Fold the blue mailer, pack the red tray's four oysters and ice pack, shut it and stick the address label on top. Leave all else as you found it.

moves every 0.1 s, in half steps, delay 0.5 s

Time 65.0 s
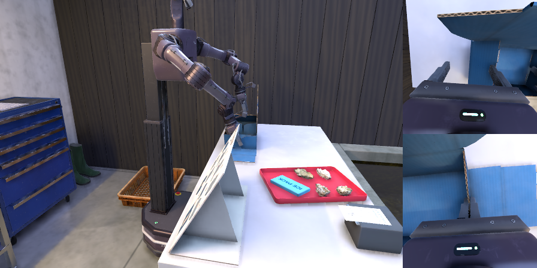C519 R557632583541591491478500402003e498532527 L574605650527596493479499402096e553521727

L497548508
L499544514503500500472
L502542514
L505540515503500500484
L502538509502500499500
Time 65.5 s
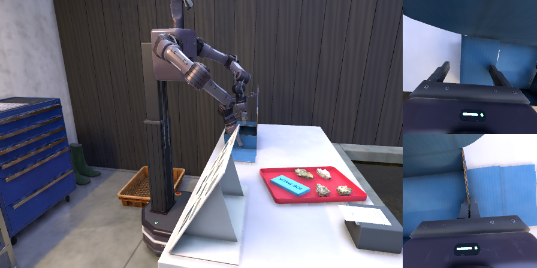C519 R557632583541591491478500402003e498532527 L572619645522597494479499402092e554528720

L500528503502500499493
L497524500502500499500
L498518501
L498510501
hold
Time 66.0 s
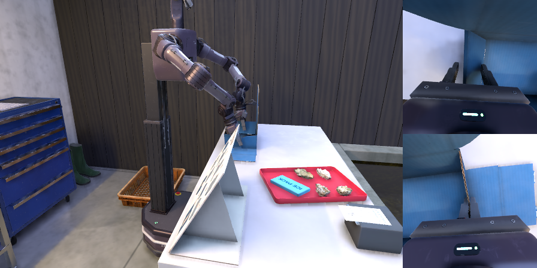C519 R557632583541591491478500402003e498532527 L572630647521598495479499402053e552532720

hold
L498498501500500500482
hold
hold
hold
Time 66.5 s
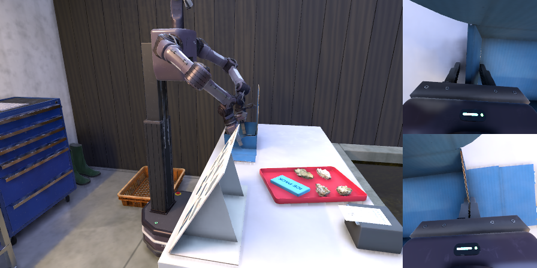C519 R557632583541591491478500402003e498532527 L572634647522598495479500402046e552534719

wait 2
L498498501500500500472
hold
L498496501
L496494498
L496492498
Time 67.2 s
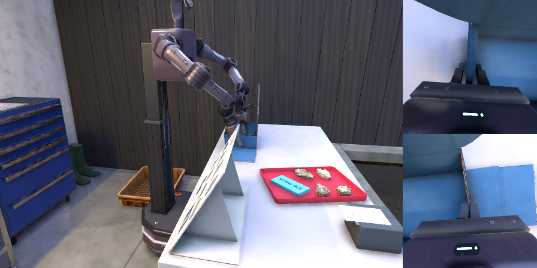C519 R557632583541591491478500402003e498532527 L572634647522598495479500402028e552534719

hold
hold
hold
L499506498497502500508
L499516498
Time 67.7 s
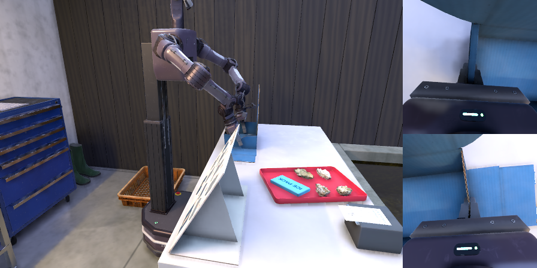C519 R557632583541591491478501402003e498531527 L572634647522598496479500402009e552533719

L497518503
L495522504
L497526503
L497526503502502499508
L498526504
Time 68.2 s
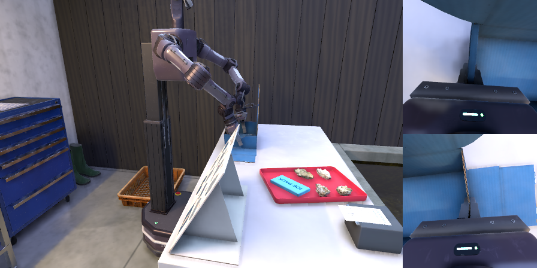C519 R557632583541591491478500402003e498531527 L572635646522597495479500402009e551534719

L500528503
hold
hold
L500526503499502493514
hold
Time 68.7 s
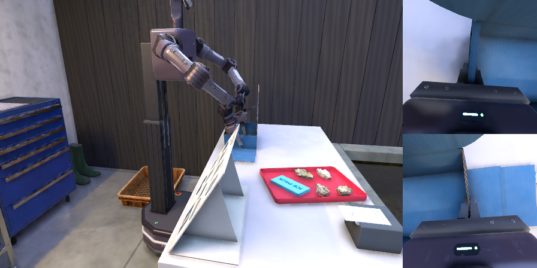C519 R557632583542590490478500402002e498532527 L572636646520598495479500402010e552535717

L501526504
hold
hold
hold
hold
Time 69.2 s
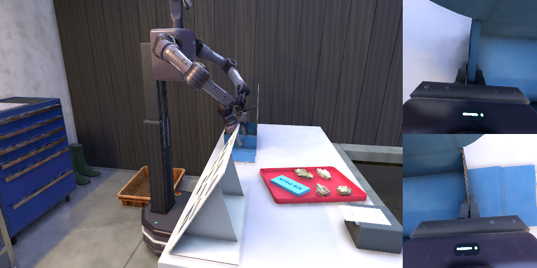C519 R557632583542590491478500402002e498532527 L572637646519598495479499402024e552535717

L502516506
L502506506
L501500504
L501494504
L500494503
hold
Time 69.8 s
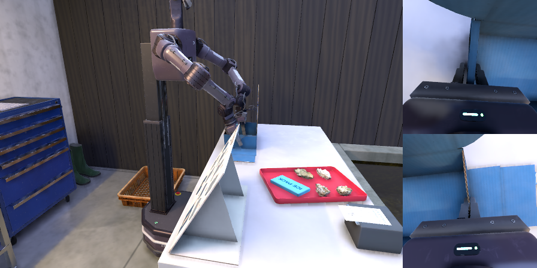C519 R557632583541591491478500402002e498532527 L572637646519598495479499402024e552535717

hold
hold
L498498501500500500500
hold
R498500501500500500518 L500498500500500500476
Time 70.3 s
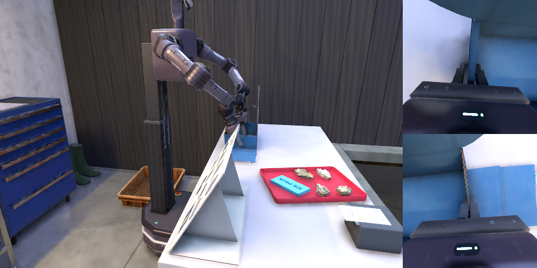C519 R557632583541591491478500402002e498532527 L572636647521598495478500402024e551534718

hold
R497498500
L497500500
hold
hold
hold
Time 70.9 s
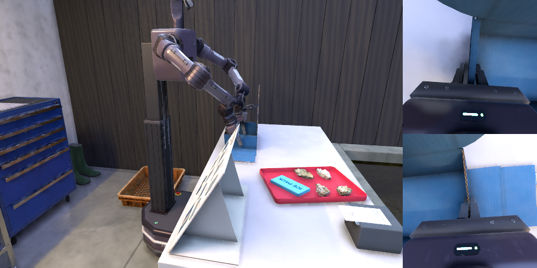C519 R557632583541591490478500402002e498532527 L572636647522597495478500402024e551534719

hold
R497490500
R497474500
R496454498
R493434492501500502500
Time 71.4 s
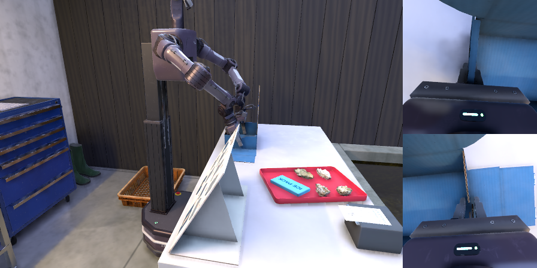C519 R557632583541591491478500402020e498532527 L572636647522597495478500402009e551534719

R491434474502500506479e489464475
R491452450502498511500 Le505496493
R491474428503498519500
R492492417506498522500
R489510414506498522500
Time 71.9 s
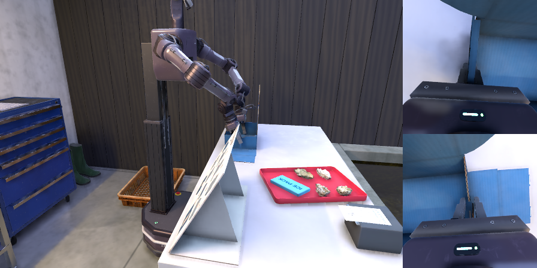C519 R556625583541591491478500402020e497528524 L572636647522597495478500402009e551534719

R488524415503496521500
R487538421503494521500
R487548424504494523500
R487554427504494523500
R487554430503494521500
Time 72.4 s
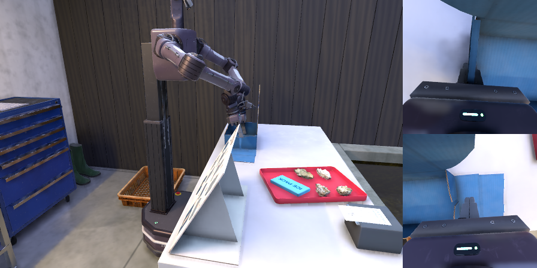C519 R554616566527596495480500402000e489519516 L572636647522597495478500402009e552534718

R489544441502494517500
R490530458502496511500
R493516477501498507500
hold
hold
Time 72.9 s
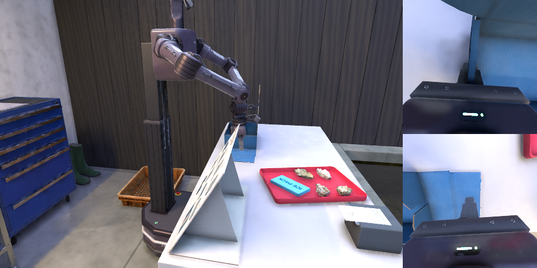C519 R551628544506600499485500401000e490521517 L572636647522597495478500402009e552534718

hold
R498498501
hold
L500500503
hold
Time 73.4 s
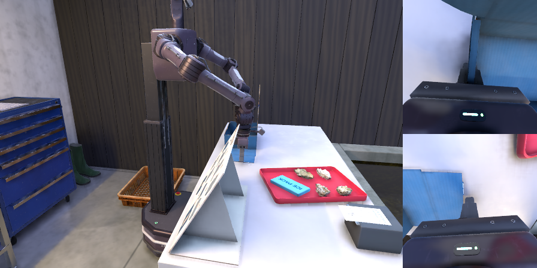C519 R550635536498600501488500401000e492523519 L572636647522597495478500402009e552534718

hold
R495510504
R493518504
R494518505
R498510507
R501504510
R502500511
R502498514
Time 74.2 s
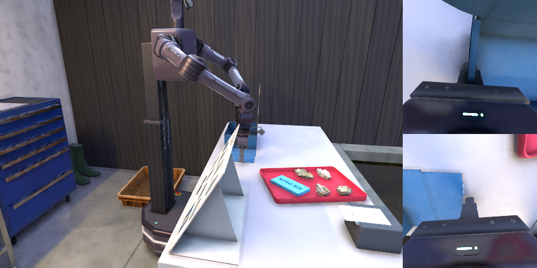C519 R549636536498600500487500401000e492524519 L572636647522597495478500402009e552533719

R502498514500500497500
R501496510498500486500 L498500501
R499494508498500473500
R499492508498500467500
R501492507498500464500
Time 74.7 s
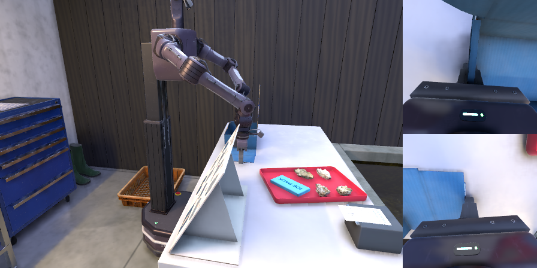C519 R550638538498600500487500401000e493525520 L572636647522597495478500402009e552533719

R501492507497502463500
R499490508495506464500
R499484508496510474500
R499478511500512484500
R501466513501506492500
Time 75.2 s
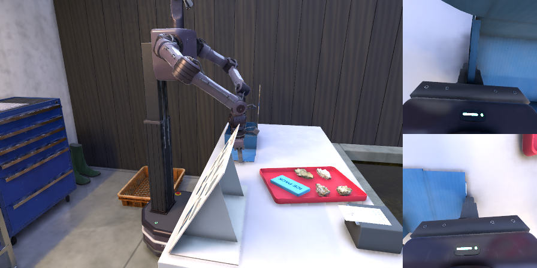C519 R550638539517598497487500401000e481524514 L572636647522597496478501402009e552533719

R500456516e496480493
R503446521501500502500
R505440527503500503500
R506436537503500503500
R508438546501500504500
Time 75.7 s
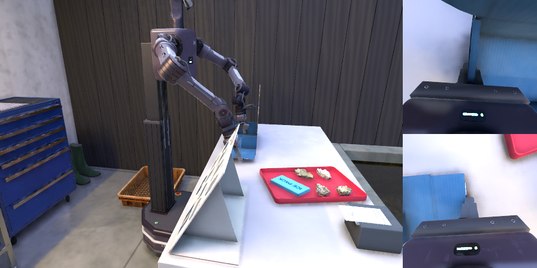C519 R550634539539592491478500402000e472522511 L572636647522597496478501402009e552533719

R510440555
R513444560501498502513
R512448563503498503500
R512452566503500503540
R512460563501500504540
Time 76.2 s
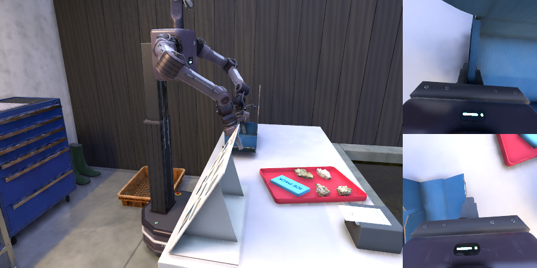C519 R551619546538592491478500402000e473517510 L572636647522597496479501402009e552534719

R511470562501500507540
R510480560501500507540
R510490557502500506540e560498533
R507502554501500507540e556506534
R505516549502500509540e549512535
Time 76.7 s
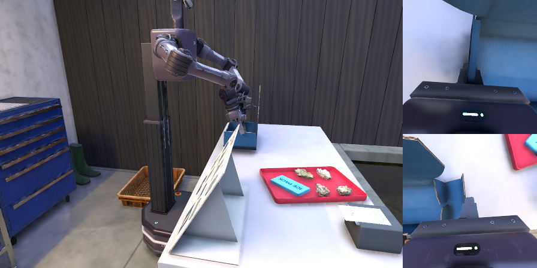C519 R555605561536593492478500402000e484516513 L572636647522597496479500402009e552534719

R504532544502500509531e540520534
R504544539501500507500
R502554530500500506500
R500556518501498504500 L497500500500498500500
R497554508501498504500
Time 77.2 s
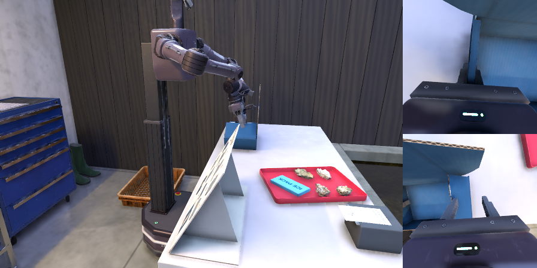C519 R558602577529595494479500402072e499518522 L572636647522597495478500402009e552534719

R494550500501500504485
R493546492
R494544490500500500469
R493542492
R495540494498498501460
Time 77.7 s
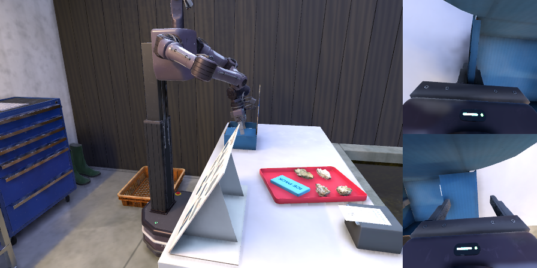C519 R559615585524597495479500402096e505525529 L572636647522597495478500402009e552533719

R496536495497498503463
R499530496497500500471
R500524497
R499518498
R496510498
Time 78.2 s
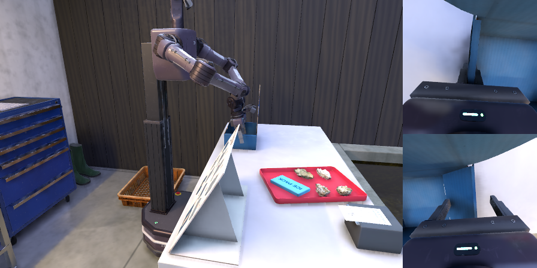C519 R559627584523597497478502402083e503530530 L572636647522597495478500402009e552534718

hold
hold
R500498500500500500482
hold
hold
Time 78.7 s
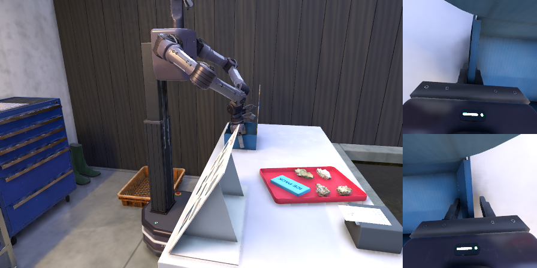C519 R559634584522597495479500402046e503532532 L572636647522597495479500402009e552533719

hold
hold
hold
R496498498500500500471
hold
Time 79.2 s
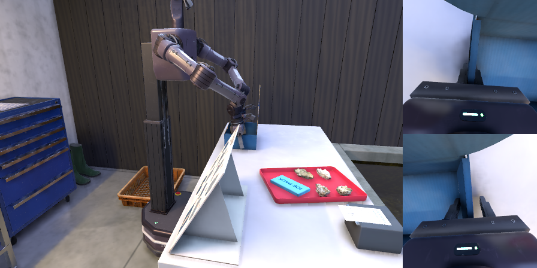C519 R559634584522597496479500402040e503532532 L572636647522597495479500402009e552533719

R496498495
R498494501
hold
R498494501500500500500
hold
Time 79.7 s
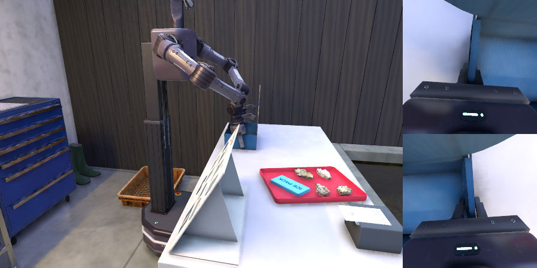C519 R559634584522597496479501402014e503532531 L572636647522597495479500402009e552533719

hold
hold
R498506501502500499508
R498516501
R497520500
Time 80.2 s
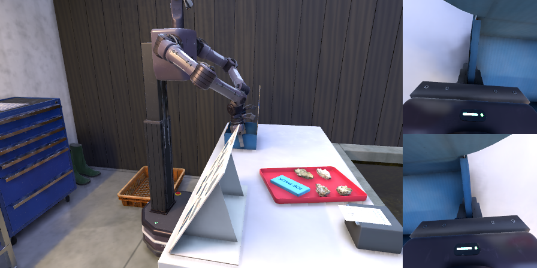C519 R559633583522597495478499402009e504532532 L572636647522597495479500402009e552533719

R497524500500500500500 L499500498
R497524500
R499526498500500500508
R499526498
R500526497
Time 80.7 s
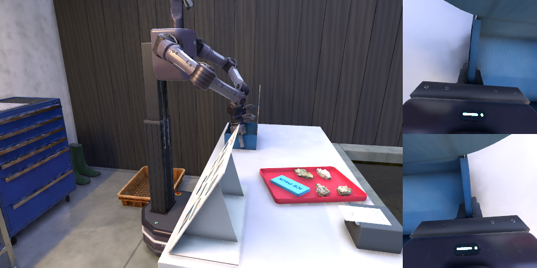C519 R559635584522597495479500402009e504533532 L572636647522597495479500402009e552533719

hold
hold
hold
R502524499499500496514 L499500498500500500515
hold
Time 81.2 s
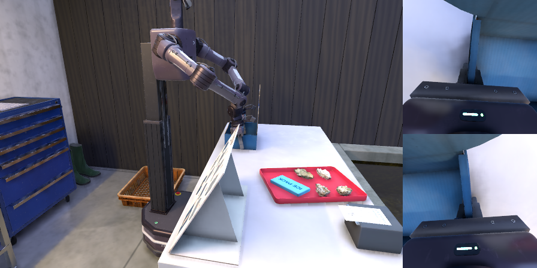C519 R558637584520598496479500402010e504533533 L572636647522597495479500402009e552533718

hold
hold
hold
hold
R502524496
